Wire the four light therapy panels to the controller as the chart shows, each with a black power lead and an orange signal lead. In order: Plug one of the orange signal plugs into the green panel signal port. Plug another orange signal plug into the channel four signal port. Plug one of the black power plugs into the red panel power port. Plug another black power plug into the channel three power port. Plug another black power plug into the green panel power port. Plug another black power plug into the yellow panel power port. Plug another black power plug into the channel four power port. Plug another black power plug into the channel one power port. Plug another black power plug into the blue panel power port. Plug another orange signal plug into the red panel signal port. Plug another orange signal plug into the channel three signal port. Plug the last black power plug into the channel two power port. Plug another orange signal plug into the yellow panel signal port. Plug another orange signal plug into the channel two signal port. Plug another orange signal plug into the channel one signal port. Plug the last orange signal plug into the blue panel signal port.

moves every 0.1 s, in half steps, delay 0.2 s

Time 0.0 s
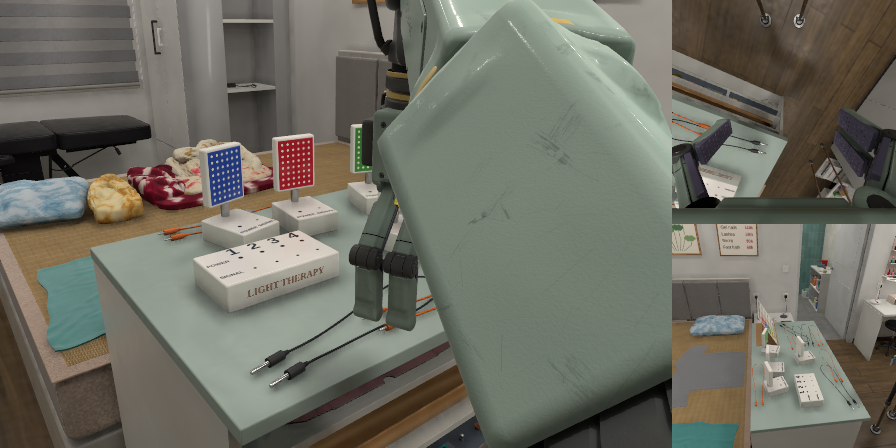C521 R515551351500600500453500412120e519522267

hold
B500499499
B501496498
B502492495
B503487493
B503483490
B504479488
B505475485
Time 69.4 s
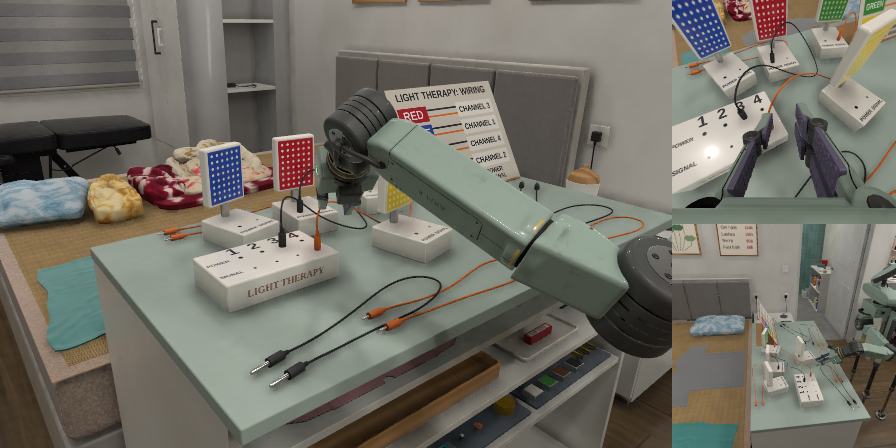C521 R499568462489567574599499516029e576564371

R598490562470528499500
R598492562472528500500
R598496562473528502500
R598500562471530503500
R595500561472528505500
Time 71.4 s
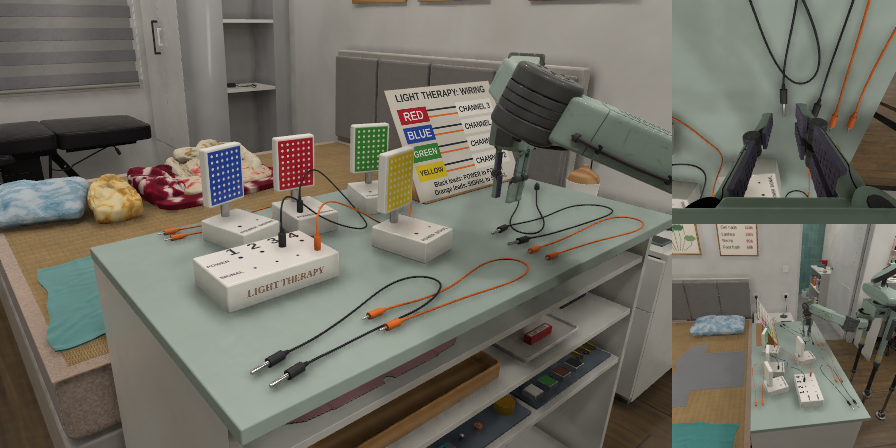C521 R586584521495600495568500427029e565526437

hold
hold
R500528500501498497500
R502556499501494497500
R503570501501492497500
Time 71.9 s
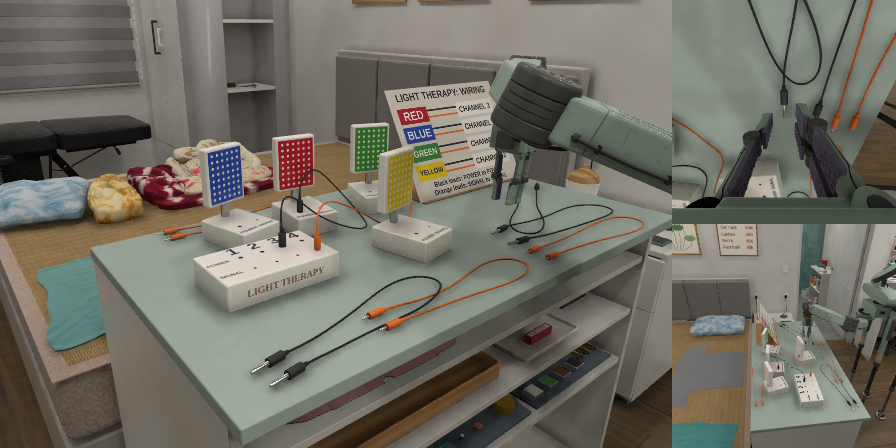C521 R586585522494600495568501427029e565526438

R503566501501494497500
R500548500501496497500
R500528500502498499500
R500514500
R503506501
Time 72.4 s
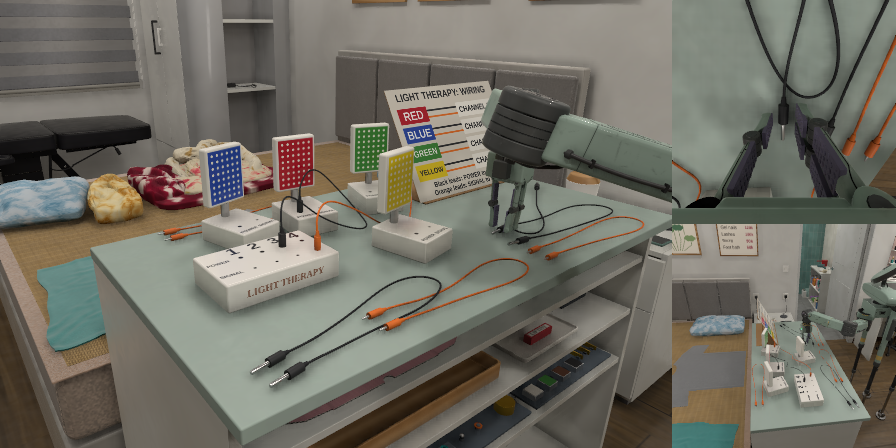C521 R587601522497600496572499430029e563534438

R507502506
R513500512
R517500517
R515500516
R508502510
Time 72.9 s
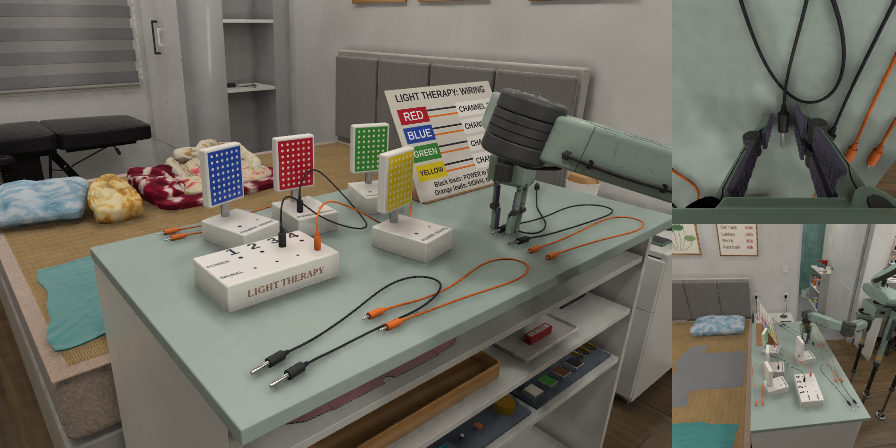C521 R589602523497600496572500430029e563534439

hold
hold
R500502500500500500471
hold
hold
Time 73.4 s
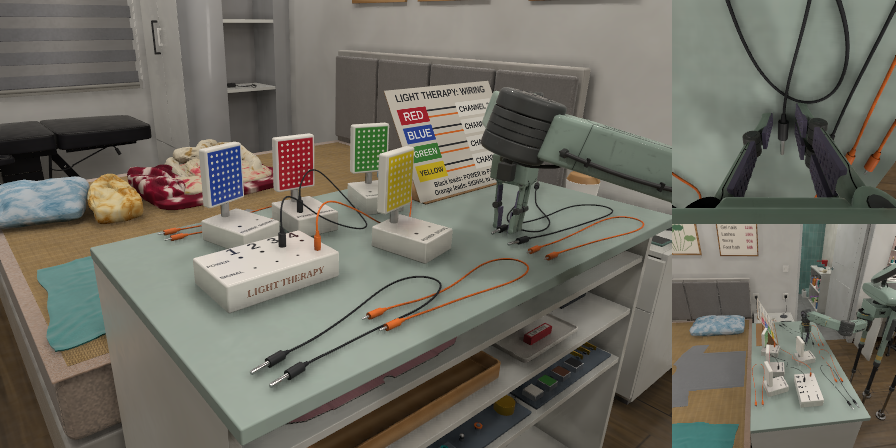C521 R590602525497600496572500430029e563534442

hold
hold
hold
hold
hold
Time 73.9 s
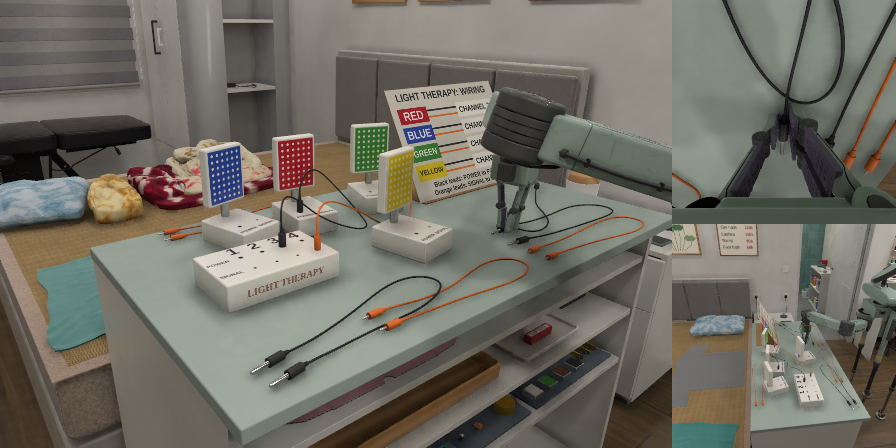C521 R590602525497600496572500430013e563534442

hold
hold
R486490501
R468480502500504500500
R452480504500516500500
R445488502500526500500
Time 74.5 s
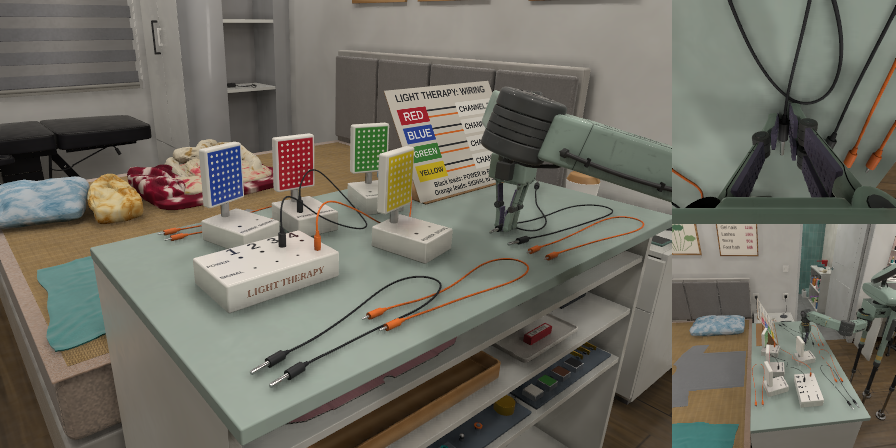C521 R588601525497600496571500430013e563534442

R439492505500530500500
R439490505500532500500
R439490503500532500500
R439490503501530502500
R452494504501524502500
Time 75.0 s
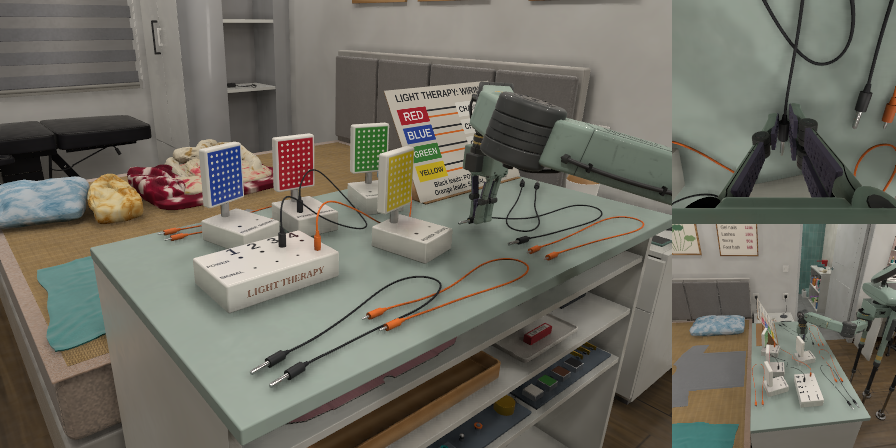C521 R573598526496600497552499414013e563535439

R467496502501518502500
R483498500
hold
R500500500500500500500
hold
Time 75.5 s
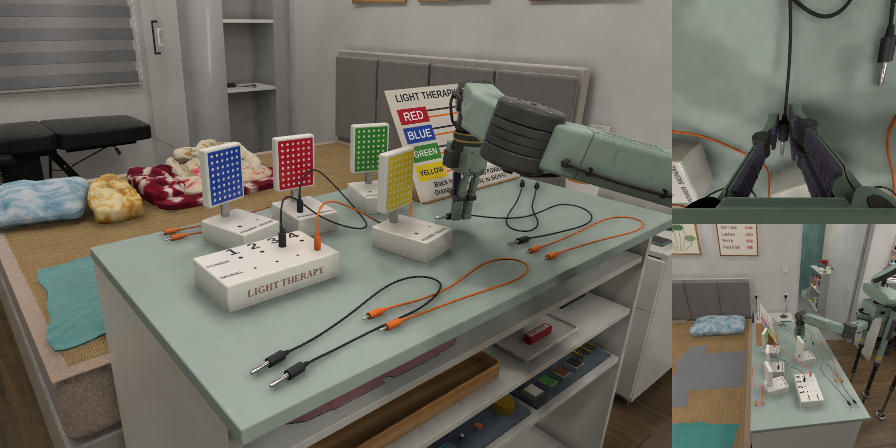C521 R563596526495600498537500407013e562537437

R500496500
R501476502501496497500
R501452504502488493500
R502432506505480490500
R503422507507474486500
R501426508509470484500
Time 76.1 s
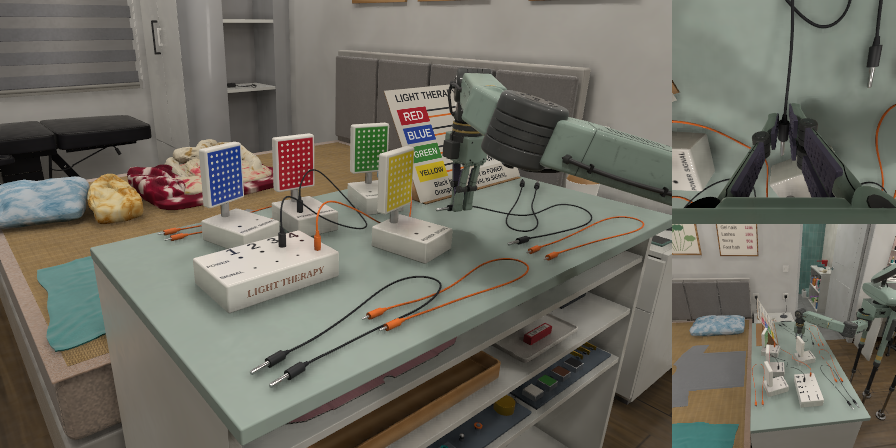C521 R564589527499600499543500410013e562535437

R502436510510468483500
R501442513510468483500
R501440514513466484500
R500442517514468486500
R500442522514466486500
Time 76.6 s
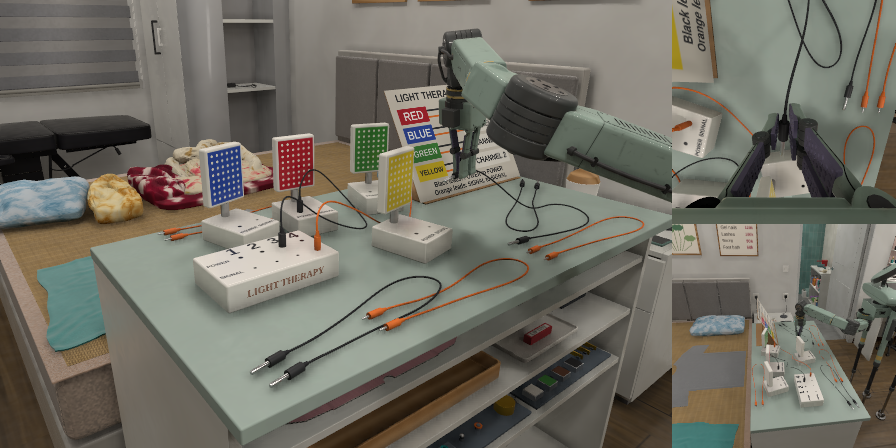C521 R564571530512599510566499425013e564530436

R499444524515466488500
R498444527516466487500
R497444529517468489500
R494444533518466491500
R491448536519466493500
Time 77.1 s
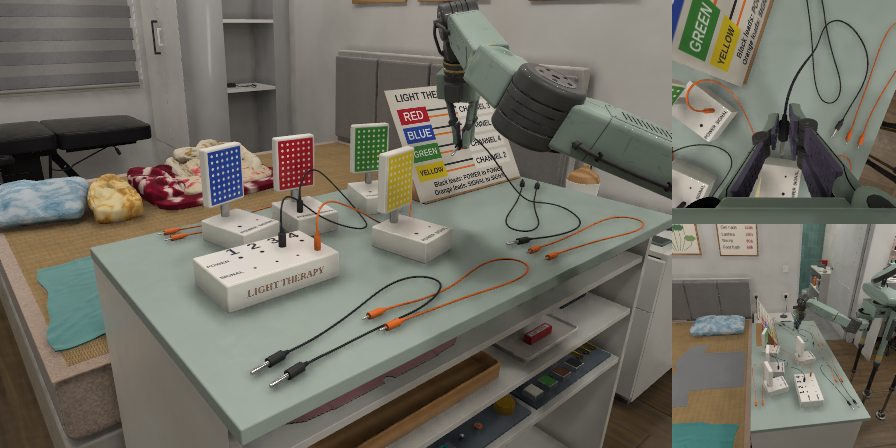C521 R564556536518594528586499449013e565527434

R488450539519466493500
R485454543519468493500e499504509
R480456547519468495500e497510514
R470464550520466496500
R465470548519466499500
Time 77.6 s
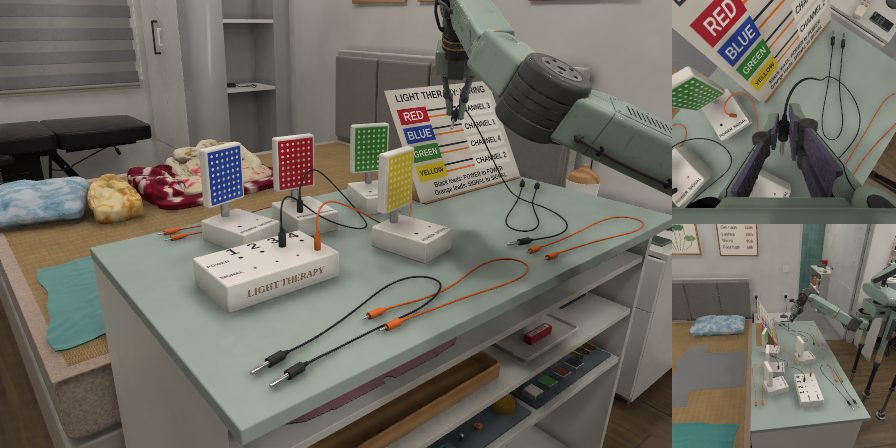C521 R560542546513587548597498477013e566524434

R456478545519464499500
R446490543520464501500
R440506532520466503500
R438520522520466503500
R435532510520466503500
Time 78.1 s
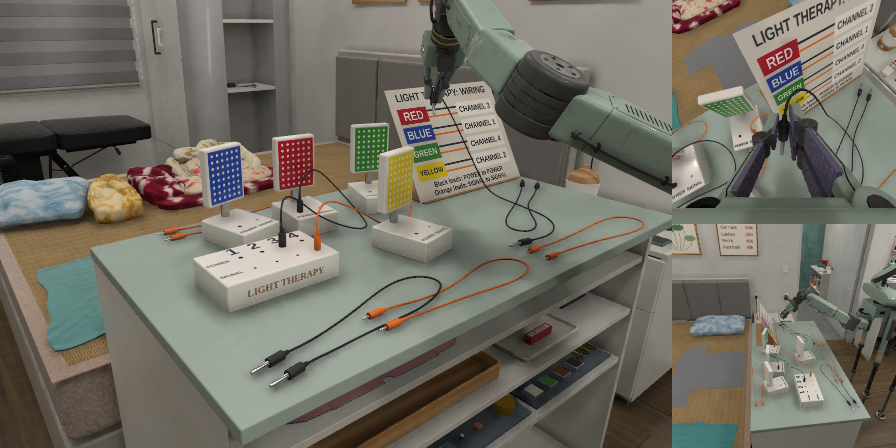C521 R549536558496577563600498509013e566523437

R438542501519466505500
R441548493518466508500
R444554488516464509500
R447560486516464507500e493514472
R452564487516464509500e486538482
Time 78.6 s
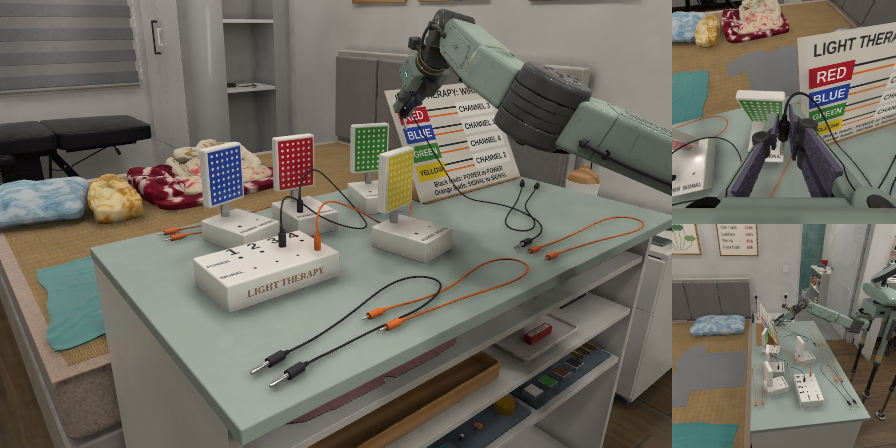C521 R533546560471565571592498539013e565526430

R456566492514466509500e485544495
R457564495514466509500
R458568502513464512500
R464566508511466513500
R474554510511472511500e497526536
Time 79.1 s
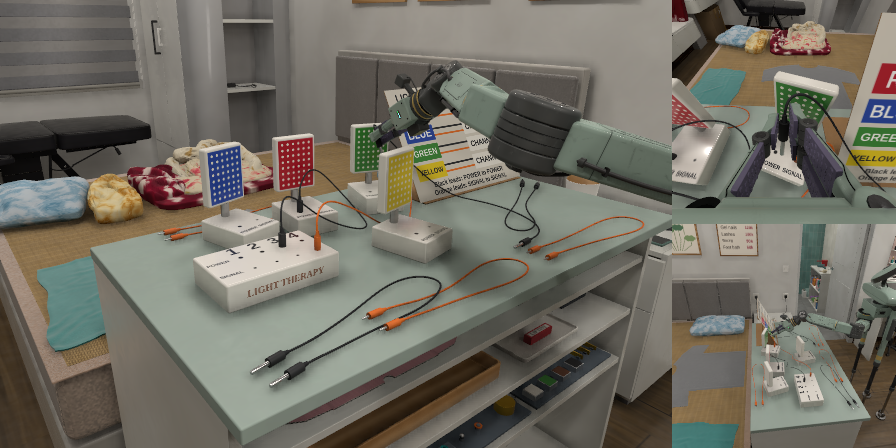C521 R520563557445552565575498566013e562533427

R481536507507480508500e500512528
R488518503
R496506501500496500500
hold
hold
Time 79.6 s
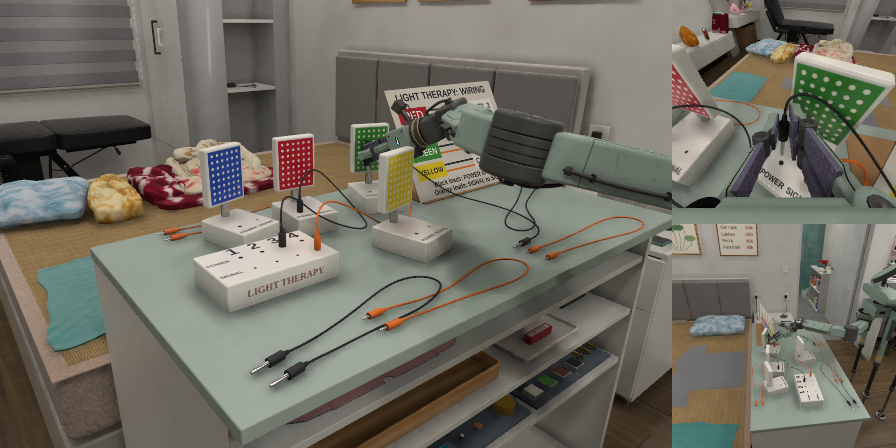C521 R515573559430544557562498578013e561540434

R499524498
R501546497
R500544500
R500526500
R500514500
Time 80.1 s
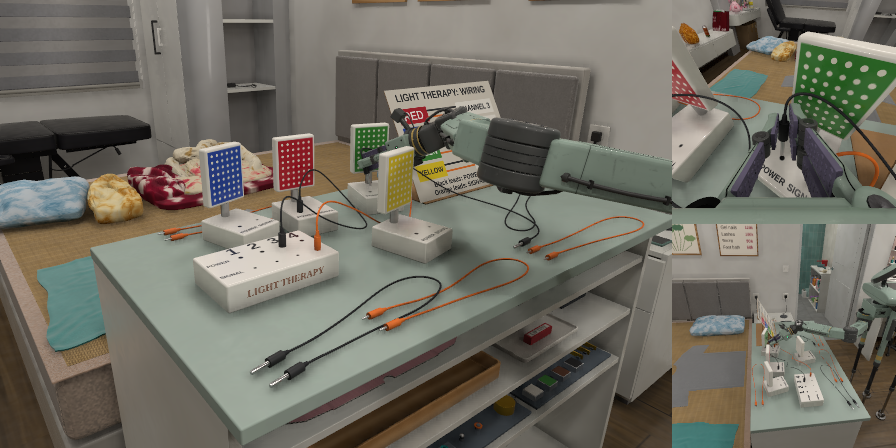C521 R515579559430544557562498578013e560543434

R502512499
R502512499
R501510497
R508506493
R515506488
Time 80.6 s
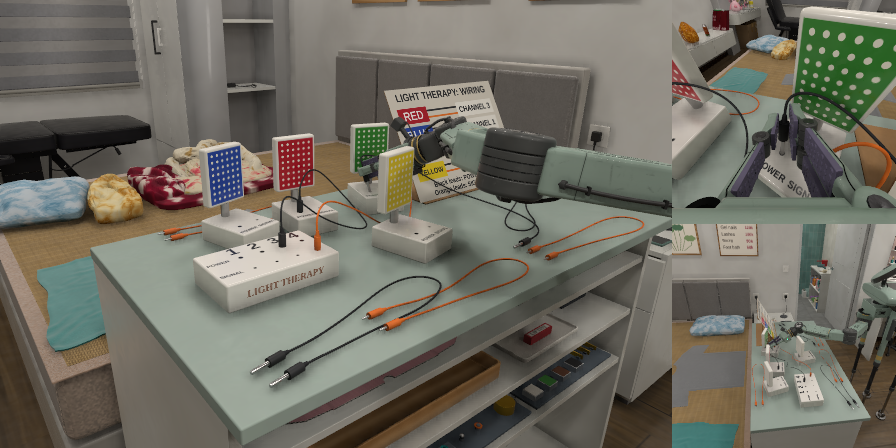C521 R515583559430543557562498578013e560546434

R516508487
R515512488
R512512491e500494496
R508510493e500492496
R505512496
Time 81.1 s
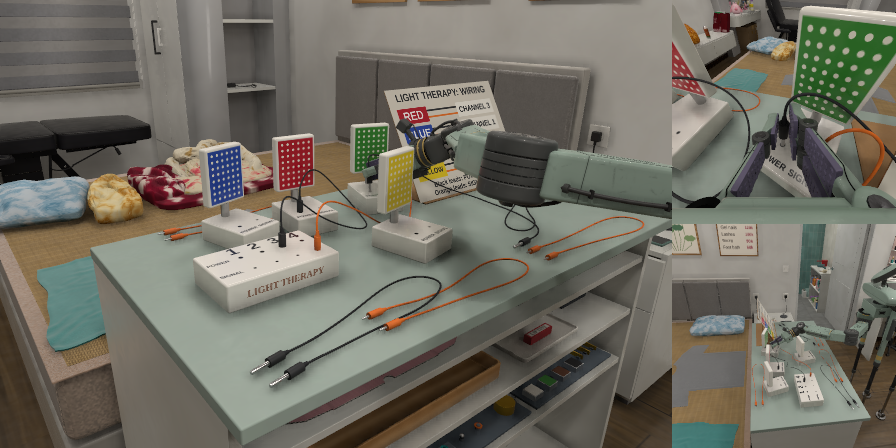C521 R518583556430543557562498578013e560547432

R503518497
R502524499
R502526499
R502526499
R502532499
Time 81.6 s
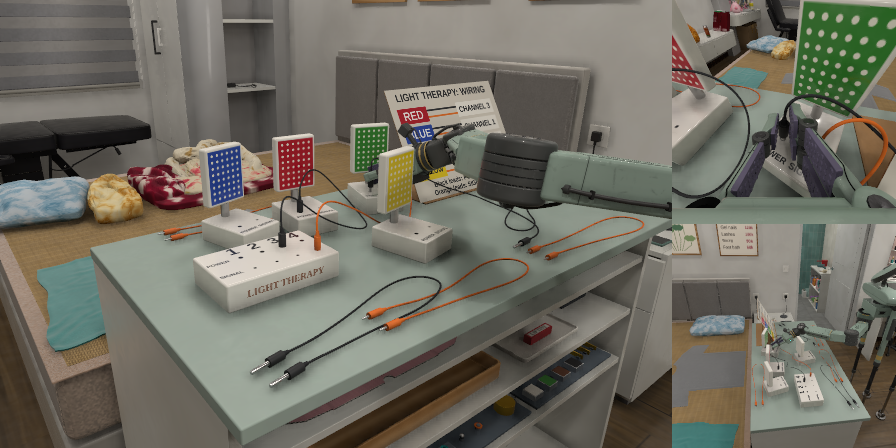C521 R518585556430542557562498578013e559547431

R502538499
R502542499
R500538500
R498522501
hold
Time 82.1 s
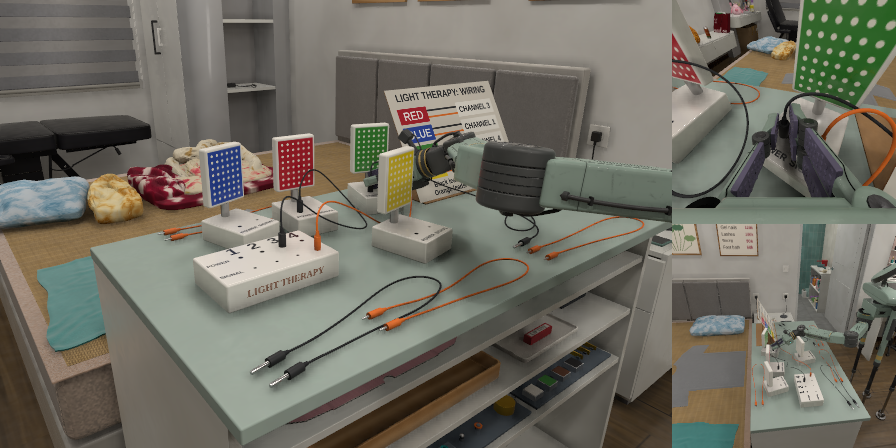C521 R518588556429542557562498578013e559550431

hold
R500510500
R500502500497500497513
hold
hold
R502498499
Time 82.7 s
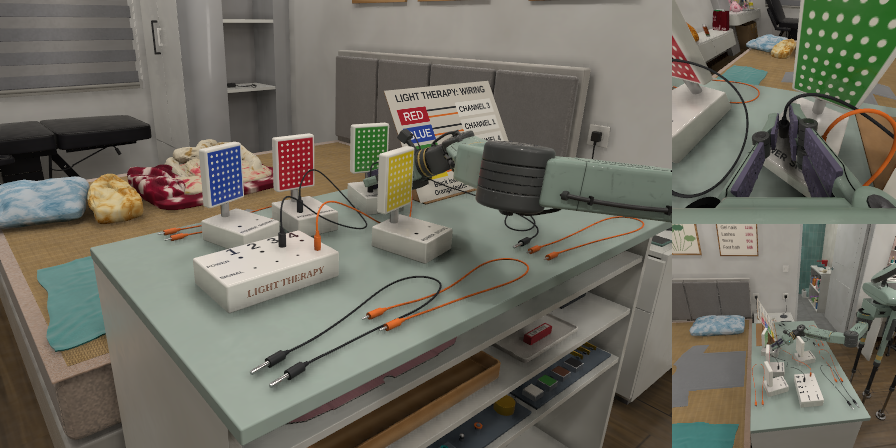C521 R518588556430543557562498578013e559550431

hold
hold
R501498497
R515490488e501484487
R531478475
